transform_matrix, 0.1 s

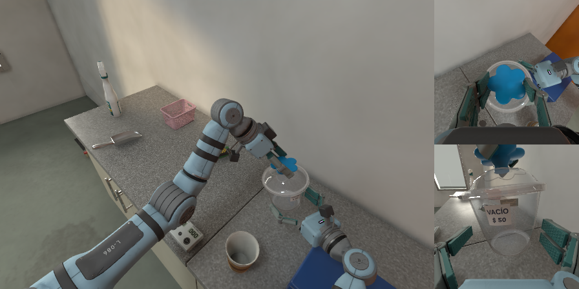R 628 77 148, 36 91 -21, 93 -36 4, 120. L 627 128 260, 48 -52 -70, -62 -77 15, 65. Camera 192 -27 707, 54 51 -67, 70 -71 3
right matrix: 0.039 0.933 0.359 0.628 0.206 -0.359 0.910 0.077 0.978 0.038 -0.206 0.148; gripper: 0.120
left matrix: 0.621 -0.616 0.485 0.627 -0.359 -0.773 -0.522 0.128 0.697 0.150 -0.702 0.260; gripper: 0.065

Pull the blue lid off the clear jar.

right matrix: 0.040 0.929 0.369 0.635 0.211 -0.369 0.905 0.097 0.977 0.041 -0.211 0.143
left matrix: 0.621 -0.617 0.484 0.627 -0.359 -0.772 -0.524 0.128 0.697 0.151 -0.701 0.260; gripper: 0.052
